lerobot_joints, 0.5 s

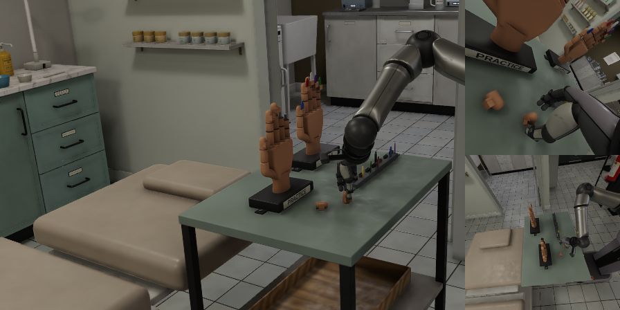R joints 111 25 56 117 -108 -89 142, 446 -70 890, 0 0 -100, 63 -77 0, 39, tips 12 14 105, 20 65 106, 6 65 105, -8 34 55. Torso joints 755. Base. Camera -180 1204 1468, 57 -76 -31, -81 -58 -8
{"j1.pos": 111.1, "j2.pos": 24.8, "j3.pos": 56.4, "j4.pos": 117.2, "j5.pos": -107.7, "j6.pos": -88.7, "j7.pos": 142.4, "grip.pos": 48, "thumb_x.pos": 12.2, "thumb_y.pos": 13.6, "thumb_z.pos": 104.5, "index_x.pos": 20.0, "index_y.pos": 64.7, "index_z.pos": 105.5, "middle_x.pos": 5.7, "middle_y.pos": 65.2, "middle_z.pos": 105.0, "ring_x.pos": -8.1, "ring_y.pos": 33.9, "ring_z.pos": 55.3, "t1.pos": 755.4, "forward.pos": 0.0, "left.pos": 0.0, "turn_left.pos": 0.0}

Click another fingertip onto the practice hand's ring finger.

{"j1.pos": 110.5, "j2.pos": 24.5, "j3.pos": 55.5, "j4.pos": 117.1, "j5.pos": -109.0, "j6.pos": -87.6, "j7.pos": 142.0, "grip.pos": 47, "thumb_x.pos": 12.6, "thumb_y.pos": 15.2, "thumb_z.pos": 104.5, "index_x.pos": 20.0, "index_y.pos": 63.7, "index_z.pos": 105.5, "middle_x.pos": 5.7, "middle_y.pos": 65.2, "middle_z.pos": 105.0, "ring_x.pos": -8.0, "ring_y.pos": 33.9, "ring_z.pos": 55.1, "t1.pos": 755.2, "forward.pos": -0.1, "left.pos": 0.0, "turn_left.pos": 0.0}
